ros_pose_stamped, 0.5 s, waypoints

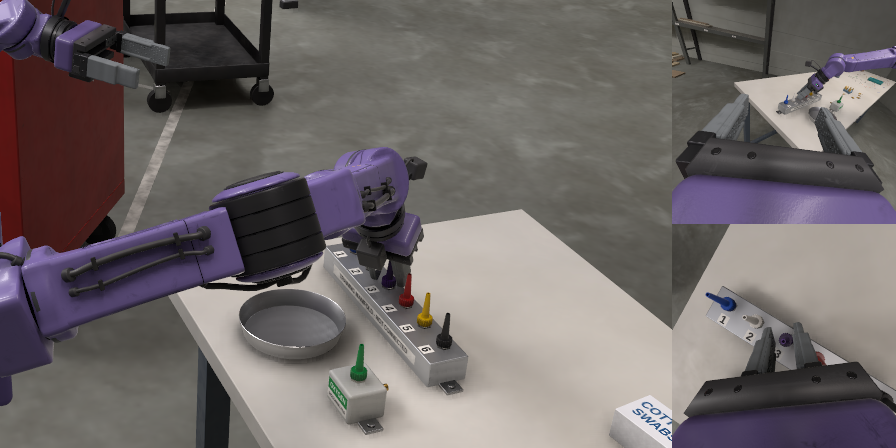R 659 -2 60, 40 33 -85, 65 -76 1, 28. L 427 358 241, 74 -67 -10, -67 -74 0, 94. Camera -23 -1131 819, 41 78 -47, 90 -43 8
right_pose: {position: {x: 0.6592, y: -0.0024, z: 0.0596}, orientation: {x: -0.903, y: -0.334, z: -0.255, w: 0.089}}
right_gripper: {position: 0.0277}
left_pose: {position: {x: 0.4269, y: 0.3576, z: 0.2414}, orientation: {x: 0.694, y: -0.267, z: 0.625, w: 0.240}}
left_gripper: {position: 0.0940}

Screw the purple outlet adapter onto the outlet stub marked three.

right_pose: {position: {x: 0.6574, y: -0.0015, z: 0.0596}, orientation: {x: -0.687, y: -0.674, z: -0.193, w: 0.190}}
left_pose: {position: {x: 0.4269, y: 0.3584, z: 0.2406}, orientation: {x: 0.694, y: -0.267, z: 0.624, w: 0.240}}
